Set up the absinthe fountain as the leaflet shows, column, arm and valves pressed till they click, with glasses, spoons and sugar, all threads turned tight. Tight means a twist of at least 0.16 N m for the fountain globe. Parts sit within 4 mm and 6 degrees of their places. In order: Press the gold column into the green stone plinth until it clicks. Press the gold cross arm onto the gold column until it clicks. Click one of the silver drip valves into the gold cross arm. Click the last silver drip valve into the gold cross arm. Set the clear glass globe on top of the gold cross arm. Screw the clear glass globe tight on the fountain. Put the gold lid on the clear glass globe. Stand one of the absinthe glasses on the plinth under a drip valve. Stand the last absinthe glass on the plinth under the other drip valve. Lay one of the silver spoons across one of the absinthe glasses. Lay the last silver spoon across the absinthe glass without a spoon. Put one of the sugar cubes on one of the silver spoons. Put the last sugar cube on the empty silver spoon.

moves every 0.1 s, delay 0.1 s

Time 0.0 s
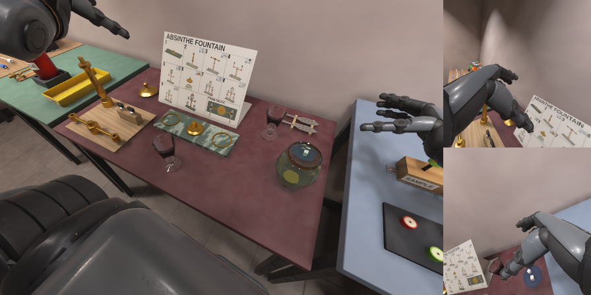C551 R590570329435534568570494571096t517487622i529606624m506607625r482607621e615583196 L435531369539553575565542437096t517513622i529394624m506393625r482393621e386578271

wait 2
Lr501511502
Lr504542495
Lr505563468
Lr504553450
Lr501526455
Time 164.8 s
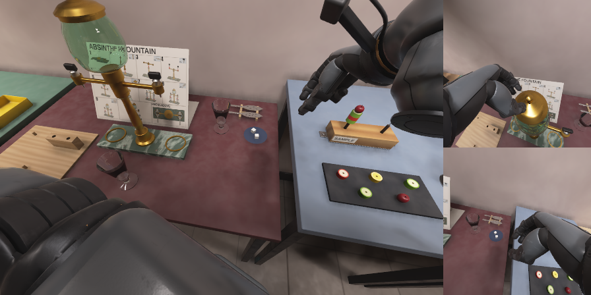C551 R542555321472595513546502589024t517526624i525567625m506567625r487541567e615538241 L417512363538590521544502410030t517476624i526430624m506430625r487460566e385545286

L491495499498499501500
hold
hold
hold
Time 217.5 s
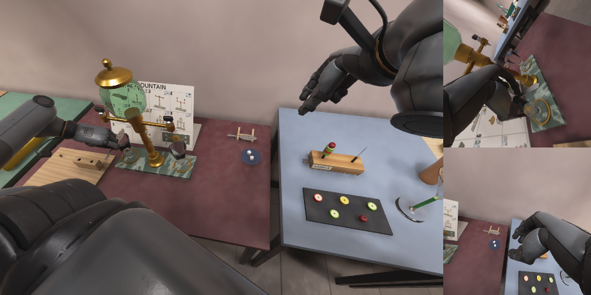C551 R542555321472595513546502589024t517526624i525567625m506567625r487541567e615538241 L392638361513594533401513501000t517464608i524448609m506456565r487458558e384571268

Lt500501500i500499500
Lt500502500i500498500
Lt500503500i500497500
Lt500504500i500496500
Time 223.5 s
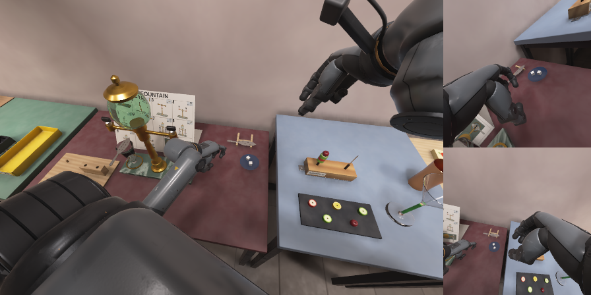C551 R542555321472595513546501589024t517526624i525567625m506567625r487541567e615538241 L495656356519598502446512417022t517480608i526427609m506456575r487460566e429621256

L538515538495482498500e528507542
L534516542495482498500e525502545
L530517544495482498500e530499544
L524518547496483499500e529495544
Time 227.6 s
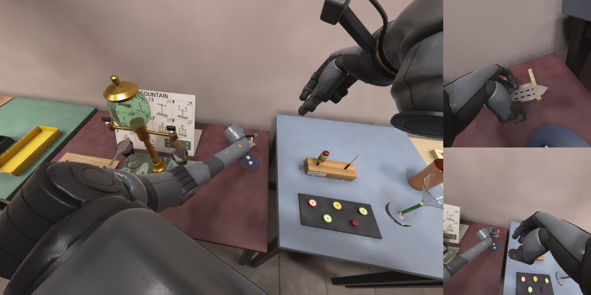C551 R542555321472595513546502589024t517526624i525567625m506567625r487541567e615538241 L528684402527596498504497400015t518477608i526434609m506456573r487460564e470612306

Lm500500497r500500497
Lt500498499i500504499m500500497
Lt500499499i500503499m500500497r500499498
L500499501
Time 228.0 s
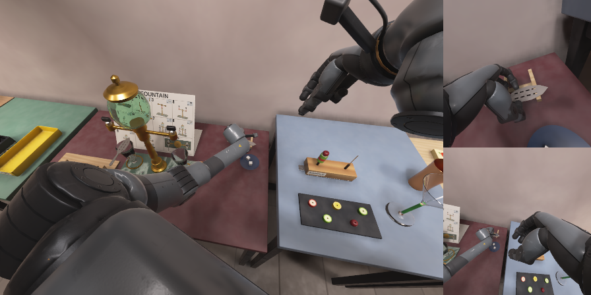C551 R542555321472595513546502589024t517526624i525567625m506567625r487541567e615538241 L528684402527596498504497400015t518476608i526433609m506456569r487460561e470612306

L500493501i500504499
L500486500
L499483500
L498481498500499499500
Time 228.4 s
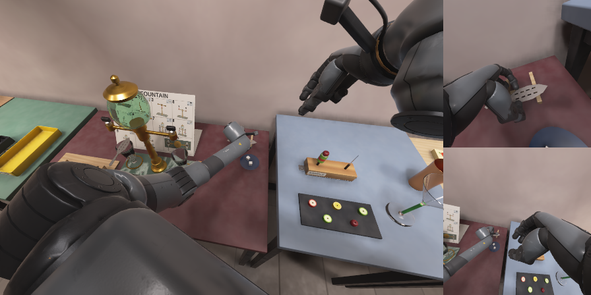C551 R542555321472595513546502589024t517526624i525567625m506567625r487541567e615538241 L528680402527596498504497400015t518476608i526434609m506456568r487459560e468613305

L493480493500495499500
L486481486500491500500
L479479477501486500500t500498499i500504498e481515474
L473475471501483500500t500497499i500505498m500500499r500499499e473514473
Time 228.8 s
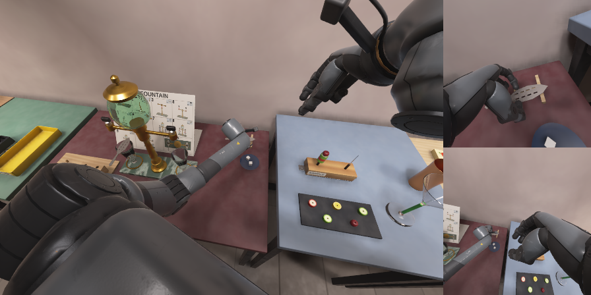C551 R542555321472595513546502589024t517526624i525567625m506567625r487541567e615538241 L523672399527596501514498401015t518476608i526434609m506456568r487459560e464616301

L469475467501482500500m500500498r500499498e474513471
L469477466500481500500t500496499i500506498m500500497e479512469
L469479463500481499500i499507497r500499498e477508471
L469480462501481499500t500495498m500499498r500499498e478506470
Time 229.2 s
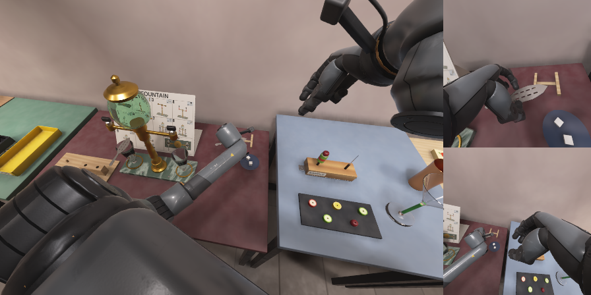C551 R542555321472595513546502589024t517526624i525567625m506567625r487541567e616538241 L510661385526596510540499408014t517476608i526434609m506456566r487458559e454622288

L468482461501481500500e482505468
L467484459500482500500m500499499e481503469
L466486459500482499500e479501470
L465487460500481499500e483500468
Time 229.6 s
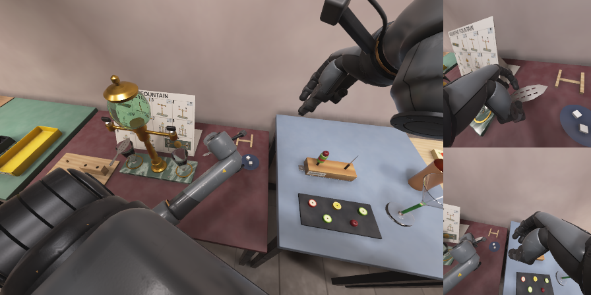C551 R542555321472595513546502589024t517526624i525567625m506567625r487541567e615538241 L495653369523595519563500423015t517476608i526434609m506455564r486457557e444624275

L464488462500481500500e485498470
L464489465500481500500e485496472
L464491472500482499500e485495478
L465492478499482499500e491497481
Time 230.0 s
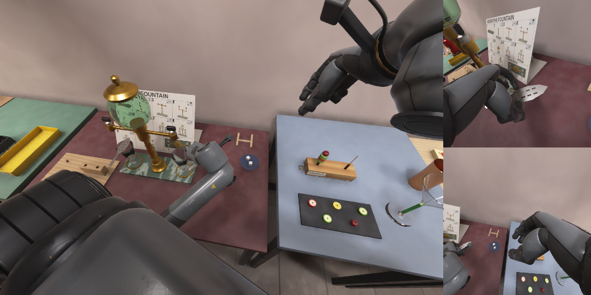C551 R542555321472595513546502589024t517526624i525567625m506567625r487541567e615538241 L480648354518595526582500443015t517476608i526434609m506455564r486457557e436623261

L467492485499481499500e499499485
L469493491500481499500e499499493
L471496496500481499500e496499501
L472498500500481499500t501496498m500500499e499500506
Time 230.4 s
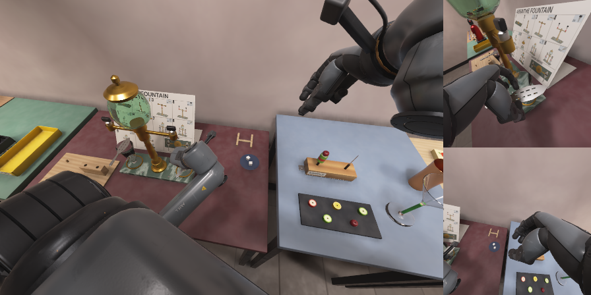C551 R542555321472595513546502589024t517526624i525567625m506567625r487541567e615538241 L465644348512595530595498468015t517476608i526434609m506455564r486457557e434622255

L475500504500481499500i500506498e507503507
L479503506500482500500t501498499i500504499m500500501e512504508
L484505506500485500500m500501502r500501501
L489505506500489500500i500504498m500501503r500501502
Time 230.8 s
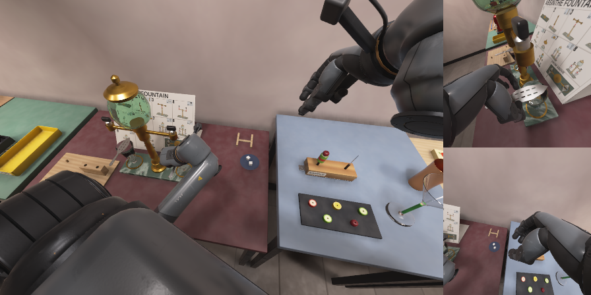C551 R542555321472595513546501589024t517526624i525567625m506567625r487541567e615538241 L455645350504594533600497494015t517476608i526434610m506455564r486457557e436623257

L494504503500493500500
L498501501
hold
hold
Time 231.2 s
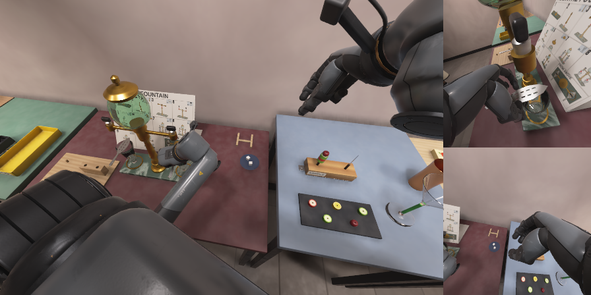C551 R542555321472595513546502589024t517526624i525567625m506567625r487541567e615538241 L453646351502594533600497503014t517476608i526434609m506456566r487458559e439624259

L500500500
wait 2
L500501501500502499500m500500501r500500501
L500503502500504498500
L500504502500505498500
L500503503500504498500
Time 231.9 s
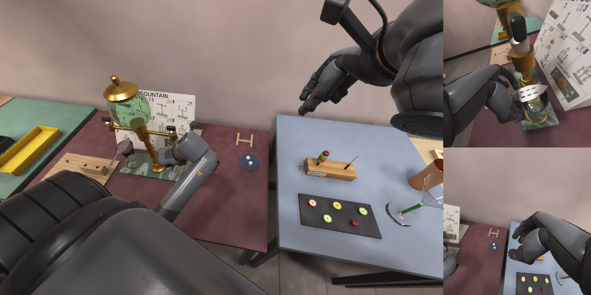C551 R542555321472595513546502589024t517526624i525567625m506567625r487541567e615538241 L453647351504594533600496500014t517476608i526434609m506456567r487458559e438623259

L500503503
L500503503
L501505504
L501506504
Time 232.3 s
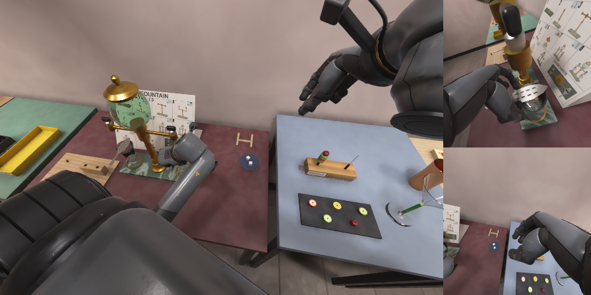C551 R542555321472595513546502589024t517526624i525567625m506567625r487541567e615538241 L453648352507594532600494497014t517476608i526434609m506456567r487458560e437623258

L500505504
L500503503
L500502501500501500500
L500501500
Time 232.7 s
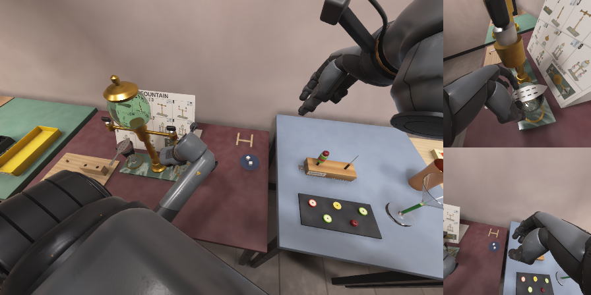C551 R542555321472595513546502589024t517526624i525567625m506567625r487541567e615538241 L453650354507594532600494497014t517476608i526434609m506456567r487458560e438623259

hold
Lt500498498
hold
hold
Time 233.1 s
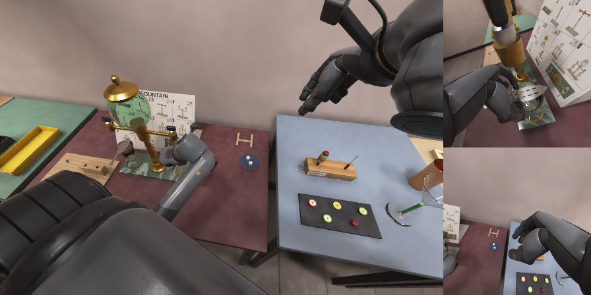C551 R542555321472595513546502589024t517526624i525567625m506567625r487541567e615538241 L453650354507594532600494496014t518476608i526434609m506456567r487458560e437623259

Lt500499499i500502499
Lt500500501i500501500
Lt500501500i500499500
Lt500502500i500498500
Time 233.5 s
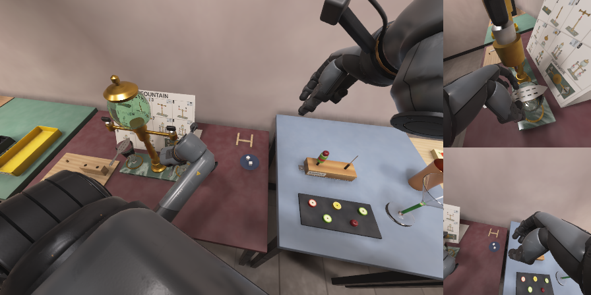C551 R542555321472595513546502589024t517526624i525567625m506567625r487541567e615538241 L453650354507594532600494496015t518476608i526434609m506456567r487458560e437623259

Lt500503500i500497500
Lt500504500i500496500
Lt500505500i500495500
Lt500505500i500495500
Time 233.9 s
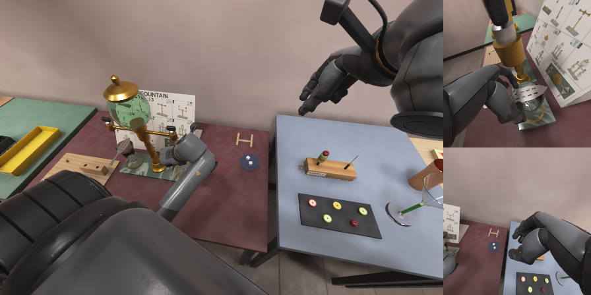C551 R542555321472595513546502589024t517526624i525567625m506567625r487541567e615538241 L453650354507594532600494496019t518479608i526431609m506456567r487458560e437623259

Lt500503501i500496501
Lt500500501
L500498498t500498500m500500508r500502507
L499493494t500497499i500502499
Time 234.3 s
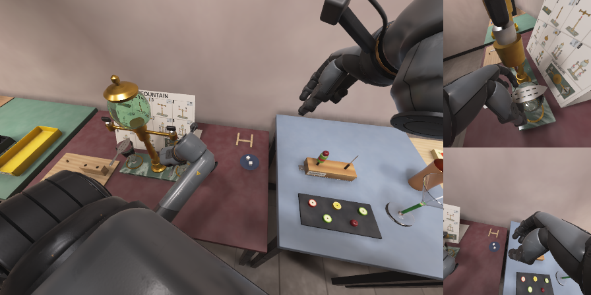C551 R542555321472595513546502589024t517526624i525567625m506567625r487541567e615538241 L453650354507594532600494496024t518482608i526427609m506456567r487458560e437623259

L497488489501500499500i500501499m500500506r500501505
L496486484503501498500m500500502r500500502e485494484
L493487476503502499500e473489481
L491486467500502500500e474488476
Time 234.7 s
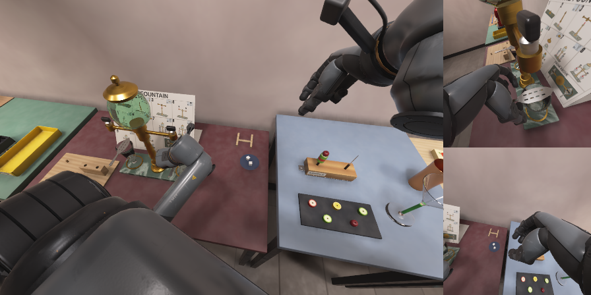C551 R542555321472595513546502589024t517526624i525567625m506567625r487541567e615538241 L452646348509593535600493495021t518480607i526428609m506456575r487460566e435622255

L492488466498500501500e485490476
L495491474497498501500
L498495485498498501500
hold
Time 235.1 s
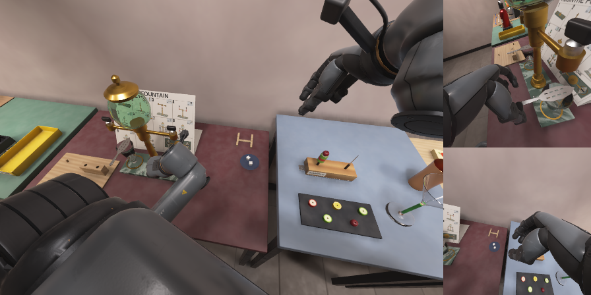C551 R542555321472595513546501589024t517526624i525567625m506567625r487541567e615538241 L449641336508594533600494495021t518479607i526428609m506456575r487460567e427618246

hold
hold
L500500500
Lt500501501i500499502
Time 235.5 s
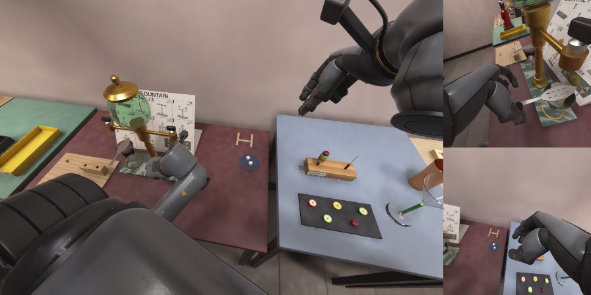C551 R542555321472595513546502589024t517526624i525567625m506567625r487541567e615538241 L449641336507594533600494496021t518479607i526428609m506456575r487460567e427618245

Lt499505508i500492510
Lt499517515i501480516
Lt500526514i502474513
Lt501526507i502479505
Lt501518500i501490500
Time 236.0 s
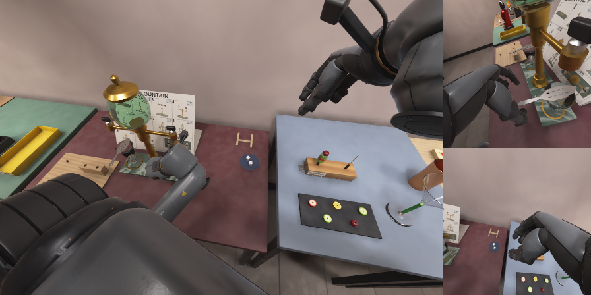C551 R542555321472595513546502589024t517526624i525567625m506567625r487541567e615538241 L449641336507594532600494496046t516495622i528408625m506456575r487460567e427618245

Li500495499
Li500496499
hold
hold
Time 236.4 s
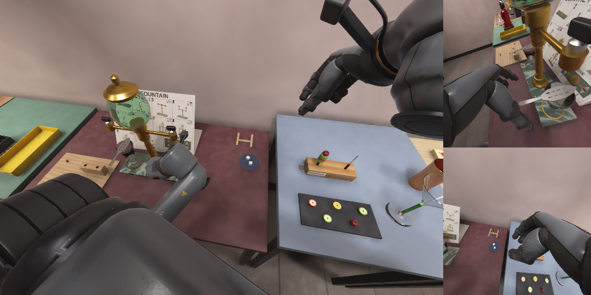C551 R542555321472595513546502589024t517526624i525567625m506567625r487541567e615538241 L449641336507594533600494496070t517512622i529395624m506456575r487460567e427618245

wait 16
L508498503501502500500t500496501i500501500
L518496506502506499500t499487502i499506502
L531495511504511498500t499482502i499511501
L541496516505515498500t500485501i499515501
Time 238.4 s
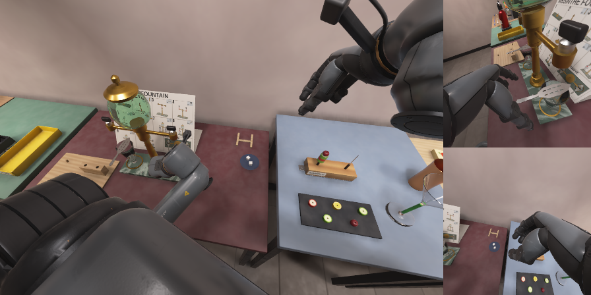C551 R542555321472595513546502589024t517526624i525567625m506567625r487541567e615538241 L453640337509594534599494492066t517508623i529396624m506456575r487460567e428618246

L548500519506517498500t500488500
L550505520506516498500t500488500i499509500
L550513520506514498500t500485500i499511500
L548519520505512498500t500486500i499511500
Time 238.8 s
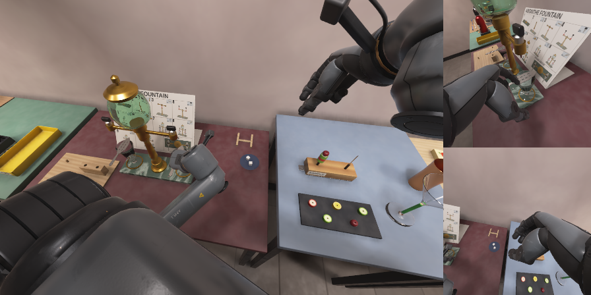C551 R542555321472595513546501589024t517526624i525567625m506567625r487541567e615538241 L472640345519591537595493469040t517490624i527412625m506456575r487460567e431621254

L546524519504510498500i499510500
L545528519502508499500t500494500i499511500
L544531519501506498500t500503499i500503499e521504524
L543532520501504498500t500497499i499508499m500500498r500500498e518502529
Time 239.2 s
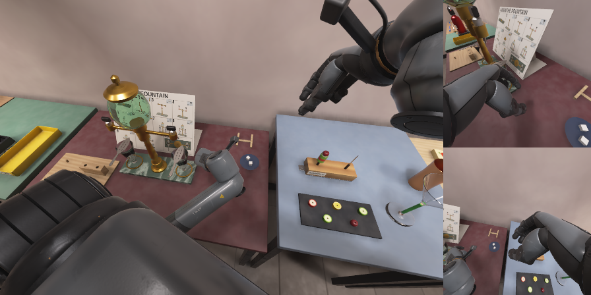C551 R542555321472595513546501589024t517526624i525567625m506567625r487541567e615538241 L493650353527588539589493455020t517477624i526425625m506456575r487460567e439624263

L542532521501503498500t500498500i500505500m500499500r500499500e519501531
L541532521500503497500t500498500i500504500m500500499r500499500e519499536
L539531522500503497500t500501500m500500501r500500501e521497533
L536529521500503498500t500499500i500502500e524496527
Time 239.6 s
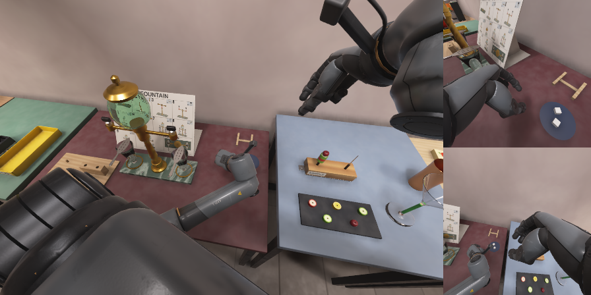C551 R542555321472595513546501589024t517526624i525567625m506567625r487541567e615538241 L511663362531587538586491450015t517475623i525432625m506456574r487459566e448624277

L528523515500503498500t500495499i499506499m500500499r500500499e519495522
L518515510500502498500t500499500i500501500m500500501r500501500e511496515
L508508505i500498500
Lm500500501r500500501
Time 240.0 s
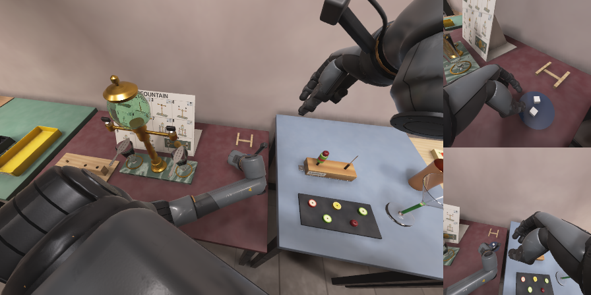C551 R542555321472595513546502589024t517526624i525567625m506567625r487541567e615538241 L524673369535586537584489446011t517473623i525436624m506456574r487460566e455623286

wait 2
L500500500
hold
L500501501
L503503504
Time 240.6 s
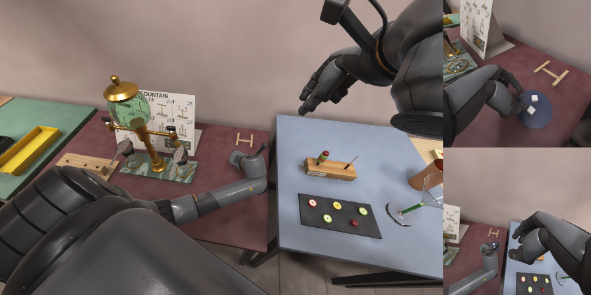C551 R542555321472595513546502589024t517526624i525567625m506567625r487541567e615538241 L525674369535586537584489446014t517475623i525432625m506456575r487460567e456622287

L506506507500501500500
L510511513
L513515516
L512513514
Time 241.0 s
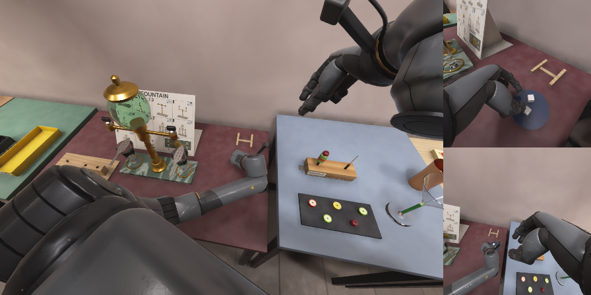C551 R542555321472595513546501589024t517526624i525567625m506567625r487541567e615538241 L527677372536586536583489445014t517475623i525432625m506456575r487460567e460622289

L507512509
L502511505t497497500i499504500
hold
Li500504500
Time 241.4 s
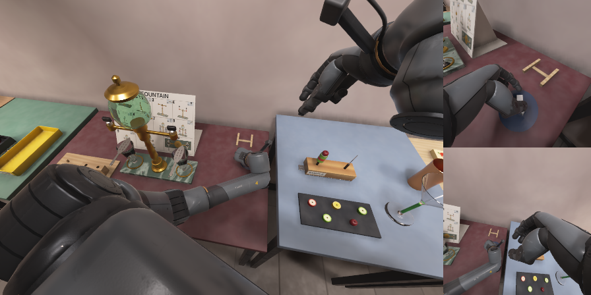C551 R542555321472595513546501589024t517526624i525567625m506567625r487541567e616538242 L531679377537585537583488445014t521474623i525433625m506456575r487460567e465620294

Li500505500
L498511501500500502500t496497500
Li500505500
Li499505500
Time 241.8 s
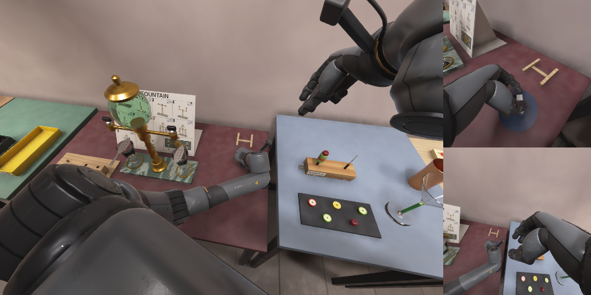C551 R542555321472595513546501589024t517526624i525567625m506567625r487541567e616538242 L532679377538585537582488445009t521473623i525438625m506456575r487460567e465620293

Lt496497500i499505500
Li499505500
Lt496496500i500505500
Li500505500
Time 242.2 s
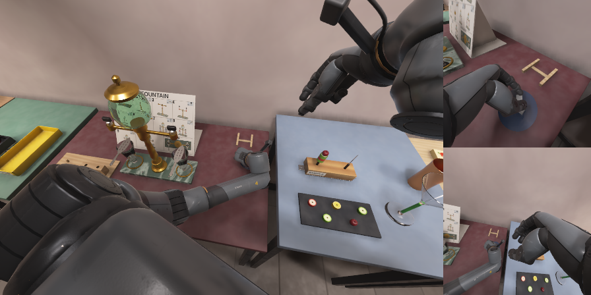C551 R542555321472595513546501589024t517526624i525567625m506567625r487541567e616538242 L532678377538585537582488444005t521472623i524444625m506456575r487460567e465620293

Lt495496500
Lt494497500
R500500502 L497509498t495497500
Lt499499500i500499500
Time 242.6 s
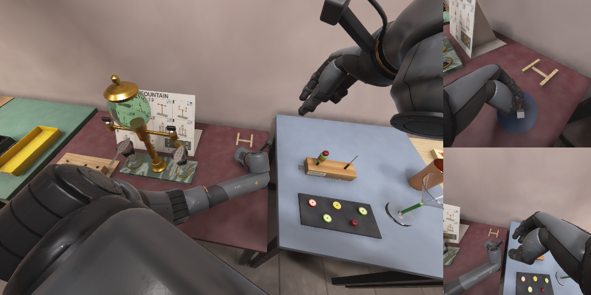C551 R542555321472595513546501589024t517526624i525567625m506567625r487541567e615538242 L531679378537585538583489445000t518468623i524451624m506456575r487460567e465620293

Lt500496499i500504499m500500498r500500498
Lt500495498i500505498m500500497r500500497
Lt500494498i500506498
Lm500500497r500500497
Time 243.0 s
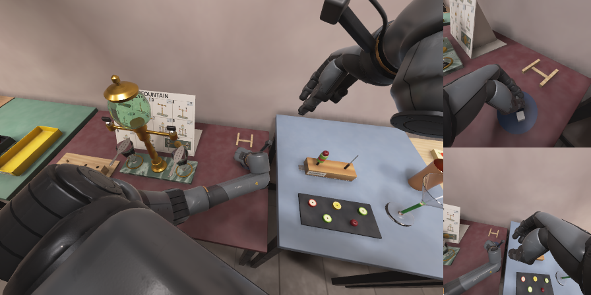C551 R542555321472595513546501589024t517526624i525567625m506567625r487541567e615538242 L531679378537585538583489445000t518467623i524452624m506456573r487460564e465620293

Lm500500497r500500497
Lm500500497r500500497
hold
Lm500500497r500500497
Lt500497500i500503499m500500499r500500499
Lt499500500i500499500m500500501r500500501
Lt500501500
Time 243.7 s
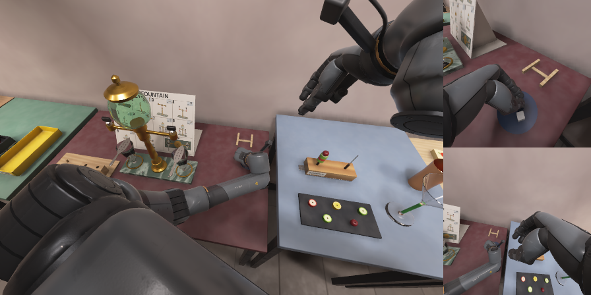C551 R542555321472595513546501589024t517526624i525567625m506567625r487541567e615538242 L531679378537585538583489445000t518467623i524452624m506456568r487460560e465620293

Lt500502500i500498501
Lt500503500i500496501
Lt499503500i500495501
Lt499509500i502482501m500500502r500500502
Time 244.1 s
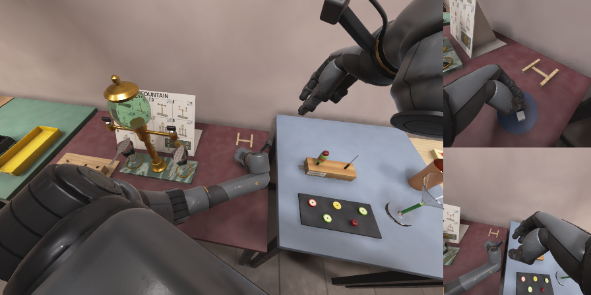C551 R542555321472595513546501589024t517526624i525567625m506567625r487541567e615538242 L531679378536585538583489445000t518469623i523453624m506456570r487460561e465620293

Lt499513500i503472499m500500504r500500504
Li503466498m500500504
L499507499t500504500i503473498m500500503r500500503
L500500500t500498500i500497501
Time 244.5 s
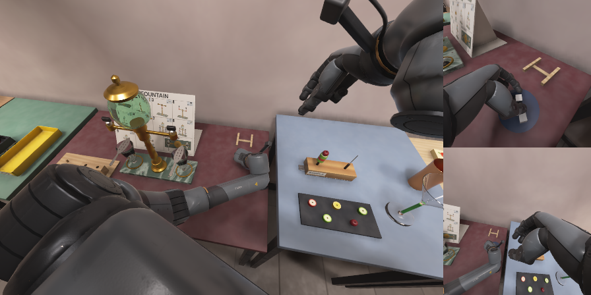C551 R542555321472595513546501589024t517526624i525567625m506567625r487541567e615538241 L531681377536586537583489445021t517481623i526430623m506456573r487460565e465620293

Lt500495500i499509502m500500501
Lt500495500i499512502
Lt499495500i499507501
Lt500497500
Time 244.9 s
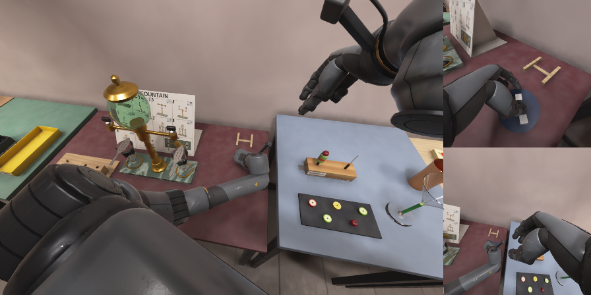C551 R542555321472595513546501589024t517526624i525567625m506567625r487541567e615538241 L531681377536586537583489445019t517478623i526429624m506456574r487460566e465620293

hold
L501500500
hold
L499498498
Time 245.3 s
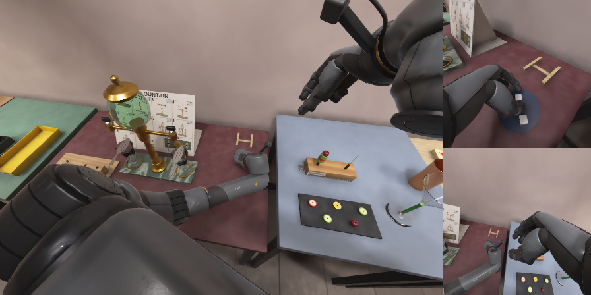C551 R542555321472595513546502589024t517526624i525567625m506567625r487541567e615538241 L531681377536586537583489445015t517475623i525432625m506456575r487460566e465620293

L496495494
L492491490
L487486485
L487484484e480505490
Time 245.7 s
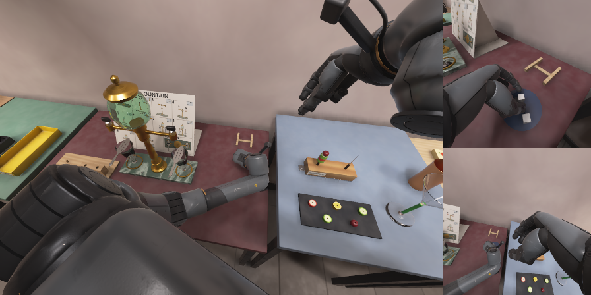C551 R542555321472595513546502589024t517526624i525567625m506567625r487541567e615538241 L529679374536586537583489445015t517475623i525432625m506456575r487460566e462621290

L490488488
L495494493
L498498497
hold
